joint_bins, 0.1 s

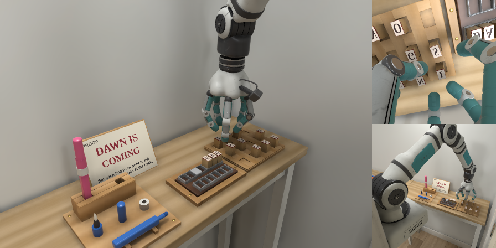R joints 5 53 86 0 40 -40, 659 -52 77, 1 0 -100, 83 56 1, 37, tips 0 -27 146, 56 -18 146, 16 21 147, -16 22 146, -57 -19 146. Torso joints 767. Base. Camera 118 361 420, 78 -43 -45, -47 -88 1

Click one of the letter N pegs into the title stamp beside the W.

130 132 123 128 129 126 60 128 128 128 125 129 128 128 128 128 128 128 128 131 129 128 128 128 128 128
